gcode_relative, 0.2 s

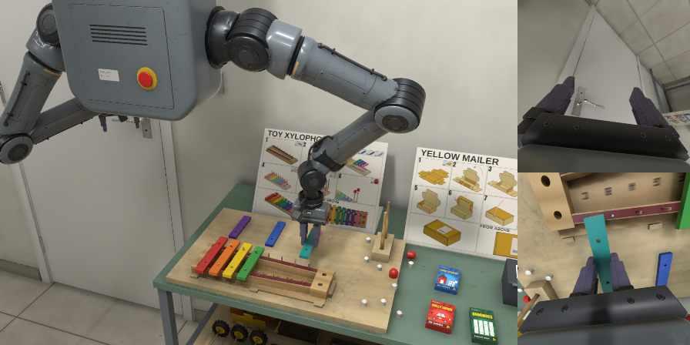R 207 -332 96, 0 0 -100, -3 100 0, 25. L 348 365 313, 39 27 -88, -57 82 0, 94. Base. Camera -972 -651 944, 83 33 -46, 36 -93 -3

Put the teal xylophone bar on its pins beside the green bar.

T1 G91 G1 X-32.8 Y32.7 Z5.8 A-0.1 B-0.2 C-0.5 S0.1
